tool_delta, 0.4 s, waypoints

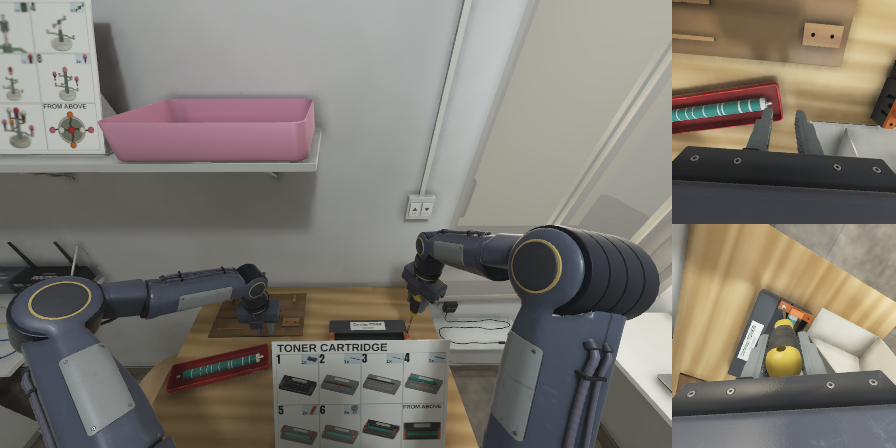R 236 604 435, 0 100 0, 53 0 -85, 32. L -214 693 402, 0 100 0, 100 0 1, 26. Base. Camera 821, 0 59 81, 100 0 0

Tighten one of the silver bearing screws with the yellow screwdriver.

R500500500499500394468 L500500500 B500500500
